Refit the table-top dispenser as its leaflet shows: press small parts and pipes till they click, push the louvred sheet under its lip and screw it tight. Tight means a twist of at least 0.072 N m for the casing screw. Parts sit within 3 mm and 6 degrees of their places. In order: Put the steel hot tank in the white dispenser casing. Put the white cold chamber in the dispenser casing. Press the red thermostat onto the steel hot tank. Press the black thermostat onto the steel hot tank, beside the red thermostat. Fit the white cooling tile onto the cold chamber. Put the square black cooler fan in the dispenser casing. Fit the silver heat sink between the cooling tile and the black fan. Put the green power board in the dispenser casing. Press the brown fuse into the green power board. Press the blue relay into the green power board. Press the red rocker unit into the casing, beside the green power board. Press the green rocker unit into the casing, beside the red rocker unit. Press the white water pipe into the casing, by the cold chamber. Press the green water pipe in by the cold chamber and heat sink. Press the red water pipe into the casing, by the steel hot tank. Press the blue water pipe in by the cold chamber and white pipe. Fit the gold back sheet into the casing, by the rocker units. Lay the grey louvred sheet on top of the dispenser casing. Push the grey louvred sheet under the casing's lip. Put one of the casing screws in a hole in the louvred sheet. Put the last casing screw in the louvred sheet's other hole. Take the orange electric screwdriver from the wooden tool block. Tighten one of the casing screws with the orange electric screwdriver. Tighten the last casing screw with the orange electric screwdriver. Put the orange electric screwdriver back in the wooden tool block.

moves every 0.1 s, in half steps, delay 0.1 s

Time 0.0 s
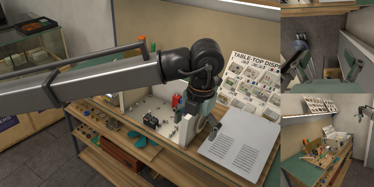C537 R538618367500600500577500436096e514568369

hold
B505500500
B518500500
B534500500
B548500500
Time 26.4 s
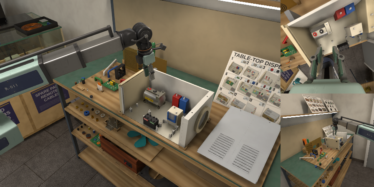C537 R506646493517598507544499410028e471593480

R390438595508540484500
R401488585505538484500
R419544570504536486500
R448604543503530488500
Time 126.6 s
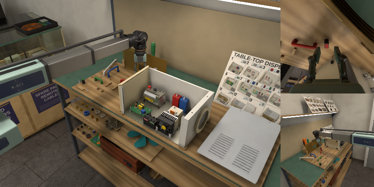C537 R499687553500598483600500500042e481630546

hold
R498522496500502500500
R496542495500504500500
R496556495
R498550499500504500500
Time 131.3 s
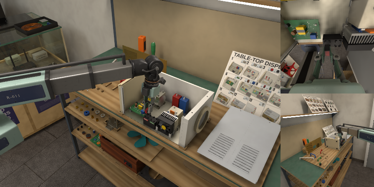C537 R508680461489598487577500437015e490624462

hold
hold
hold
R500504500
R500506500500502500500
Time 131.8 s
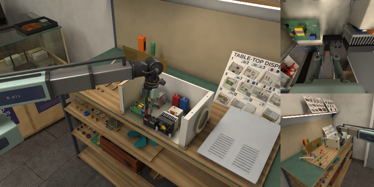C537 R508681461489598487577500437015e490625462

R500510500
R500510500
R500512500
R500512500
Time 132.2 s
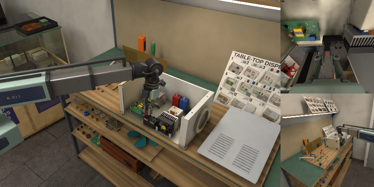C537 R508683461489598487577500436015e490626462

R500512500
R500510500
R499508502
R500510500
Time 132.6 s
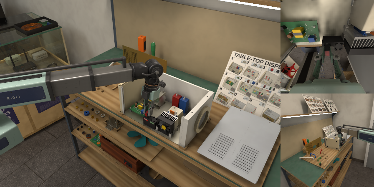C537 R508684461489598487577500436015e490627462

R500512500
R500514500
R500516500
R500518500
R497518501
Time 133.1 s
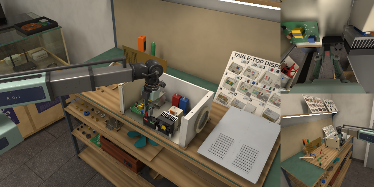C537 R508684461489598486577500436015e491628462

R498520499
R502502501500500500500
R500502500
hold
hold
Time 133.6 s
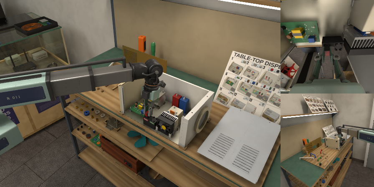C537 R508684461489598486577499436015e490627462

hold
hold
R498500499502500501500
R498498499
hold
hold
hold
R498496499
hold
hold
R500500500500500500500
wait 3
R500500500500500500510
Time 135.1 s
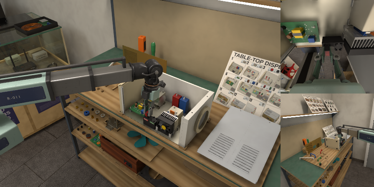C537 R508684461489599486577499436015e490627462

R500500500500500500507
hold
hold
hold
hold
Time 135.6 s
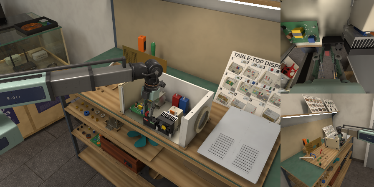C537 R508684461489599486577499436022e490627462

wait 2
R498478499
R498454499502500501500
R497424501502506501500
R499404502503516499500
R493382507501530498500
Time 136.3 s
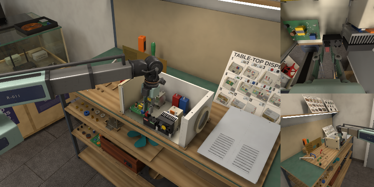C537 R508678461489599487577500436022e490622462

R483364516502542497500
R463358534502554497500
R444366553503564495500
R418396576503572495500
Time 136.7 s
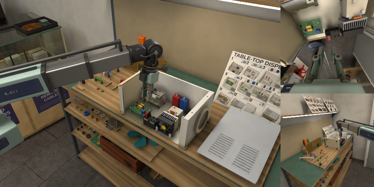C537 R506658463489599490562500422022e488605462

R400430594503578495500
R387470604503580495500
R385498608503582495520
R386520606501582494500
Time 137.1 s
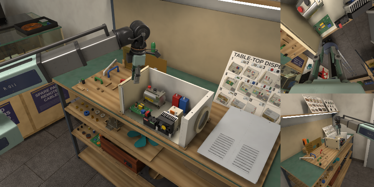C537 R491644477489599497525499403022e475592470

R387532604501582494500
R387538604500582493500
R387538604500582493500
R385540608499582495500
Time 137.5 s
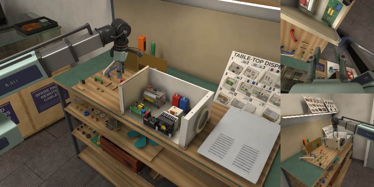C537 R471649496493600501474500403042e451597485

R384540609499580495500
R381542610498576496500
R381542610496570495500
R381542610498564496500
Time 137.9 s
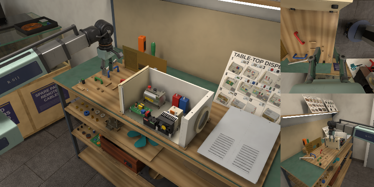C537 R452655514498600502436500424042e432603499

R381542610498556496500
R381544610499540497500
R379546609500526500500
R382554608
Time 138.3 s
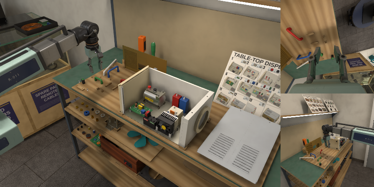C537 R432662532500600500416500445042e414609514

R386560606
R398570594
R412576582
R435578561
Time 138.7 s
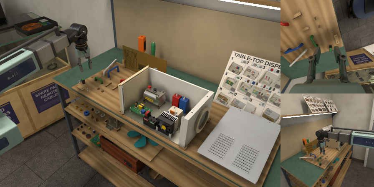C537 R414672548500600500414500449042e400618528

R455574543
R474562524
R487548511
hold
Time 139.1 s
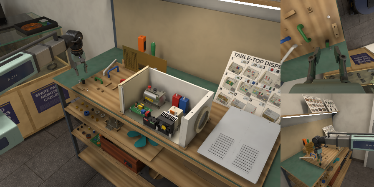C537 R407683555500600500414500449042e396626533

R499514502
R500504500
hold
hold
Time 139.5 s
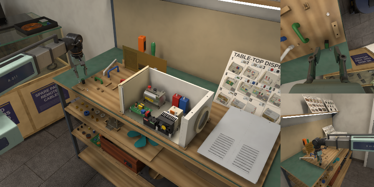C537 R407686556500600500414500448042e396629533

R503514499
R503530499498500499500
R504544500
R502546501
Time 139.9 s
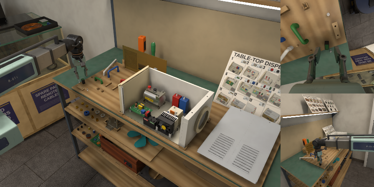C537 R407689555500600500414500448042e396630533

R502542501
R500534500
R500520500
hold
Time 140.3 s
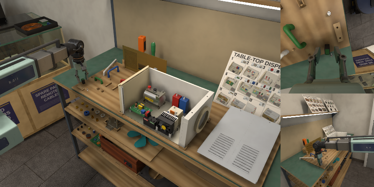C537 R407696556500600500414500448042e396637534

hold
hold
R500500500500500500465
hold
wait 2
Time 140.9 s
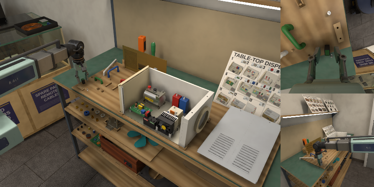C537 R407696556500600500414500448041e396637534

hold
hold
R500498500
R500480500500498500500
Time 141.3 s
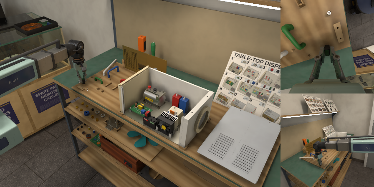C537 R407696556500600500414500448015e396637534

R501458498
R504428498500492500500
R507404493500488500500
R518382483500480500500
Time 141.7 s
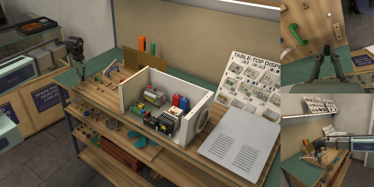C537 R408687555500600500416500446015e396629533

R533366469500472500500
R555364449500466500500
R572372432500460500500
R590392414500456500500
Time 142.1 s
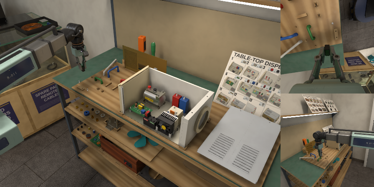C537 R415666549500600500427500432015e402611527

R604414402498452499500
R615438392498450499500
R622454385498448499500
R623466383498446499500
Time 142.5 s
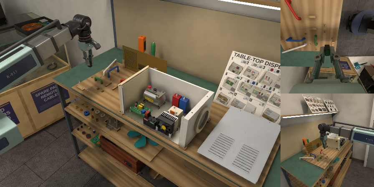C537 R432653532500600501448501415015e416601513

R624472381498444499500
R626476382498442499500
R626476382498440499500
R626476382498440499500
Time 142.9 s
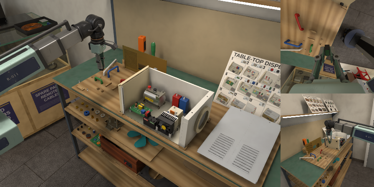C537 R452649513500600501477501403015e434597497

R626476382498440499500
R626476382498440499500
R626476382498440499500
R624476381498442499500
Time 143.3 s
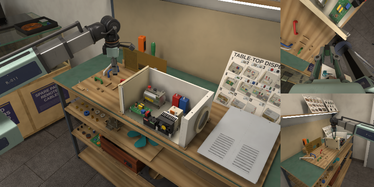C537 R473645494500600500511500401015e452594482

R623478383498442499500
R625484384498444499500
R625494384498446499500
R624518386498448499500
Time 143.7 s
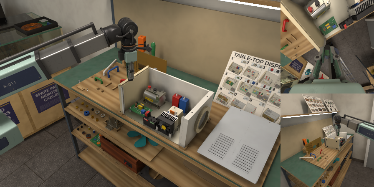C537 R493642475500600500541500409015e470591467

R616546391500450500500
R600584406500454500500
R580614423500458500500
R556632447498462499500
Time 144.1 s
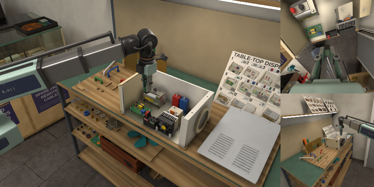C537 R509650461499600500561501421015e483595456

R536634468499468497500
R518622483499474497500
R507602493499482497500
R502576497500488500500
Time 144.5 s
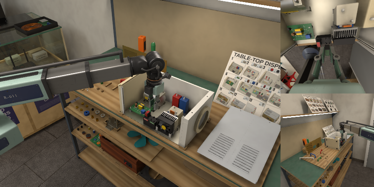C537 R515673455500600500575500434015e490617449

R500554500
R500530500
R500514500
hold
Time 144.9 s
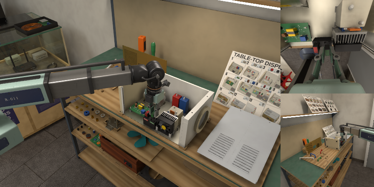C537 R515680455500600500577500436015e490623449

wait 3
R502502501
R501506503
R501510503
R499514502
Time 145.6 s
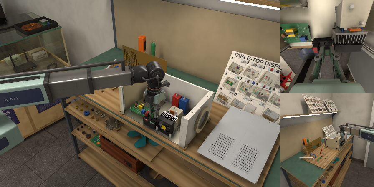C537 R515680455500600500577500436015e490624449

R500514500
R500514500
R500512500
R500510500
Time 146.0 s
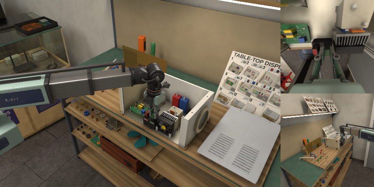C537 R515683455500600500577500436015e490626450

R500508500
R500508500
R500510500
R500512500
R500514500
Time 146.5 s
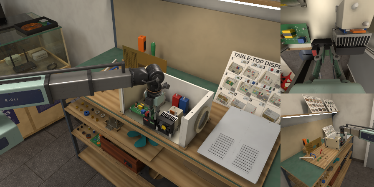C537 R515684455500600500577500436015e490626450

R500516500
R500518500
R500520500
R500522500
R502502501500500500500
hold
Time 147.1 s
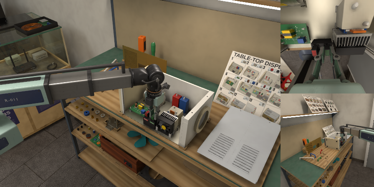C537 R515684455500600500577500436015e491627449

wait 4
R500500500
R500498500
hold
hold
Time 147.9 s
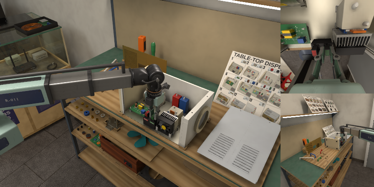C537 R515684455500600500577500436015e490626449

hold
R499498502500500500510
R499498502500500500505
hold
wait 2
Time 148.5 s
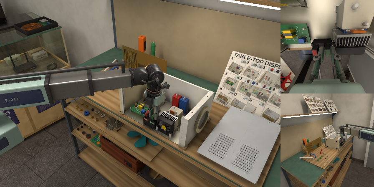C537 R515683455500600500577500436020e490626449

hold
R500482500
R500460500
R500430500500498500500
R499408502
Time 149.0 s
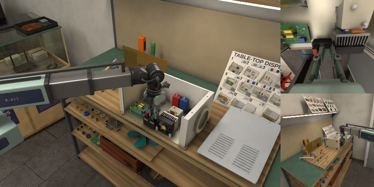C537 R515680455500600500577500436020e490622449

R496382510499496502500
R490366520499496502500
R479358541499494502500
R470364564499492502500
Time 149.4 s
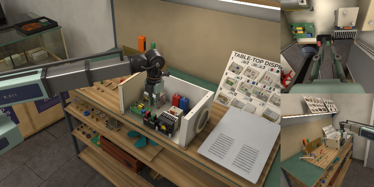C537 R514661457500600500578500438020e489604452

R456388595499492502500
R445418621497490501500
R434456638499490502500
R429486647499490502500
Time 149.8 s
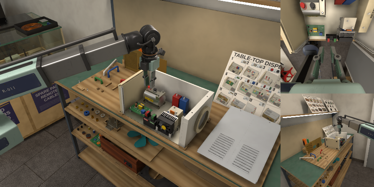C537 R508644469500600499581500441020e485592462

R430508649499490502500
R430522649499490502518
R430528649499490502500
R430530649499490502500
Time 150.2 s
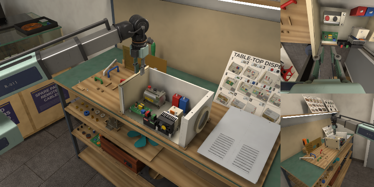C537 R496644496499600498584500446020e473593489

R430530649500488500500
R430532649500488500500
R430532649499488502500
R430532649499488502500
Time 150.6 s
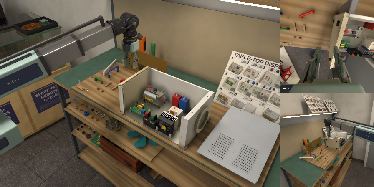C537 R484649520499600497588499452038e464597510

R431532650499488502500
R430532649501488503500
R430532649501490503500
R430530649501490503500
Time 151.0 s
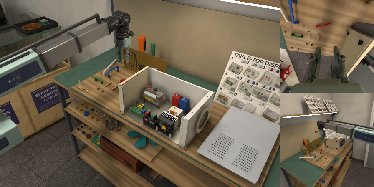C537 R473654544498600496591500458038e455602533

R430532649500490500500
R431534648500490500500
R431538648500490500500
R432542646499490502500
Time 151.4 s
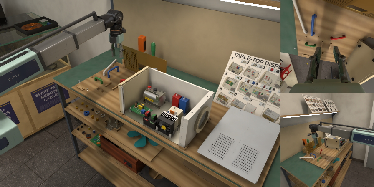C537 R462660569498600495593500463038e446606555

R432556641499490502500
R437570633499492502500
R446584615500494500500
R457592593500494500500
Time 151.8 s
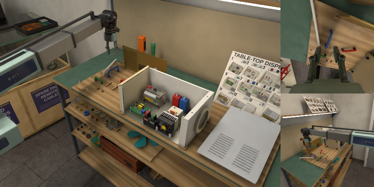C537 R452667589498600494595500467038e440612571

R470592564
R480584540
R490566520502498501500
R495550509
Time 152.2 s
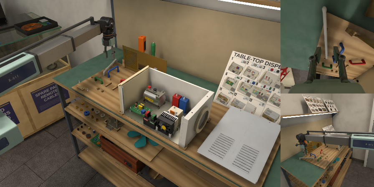C537 R446683602498600494595500470038e434628584

R498528503
R500514500
hold
hold
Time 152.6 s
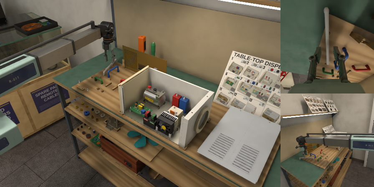C537 R446688603498600494596500470038e434631584

hold
R500500500
R500510500
R502530501500502504500
R501544503
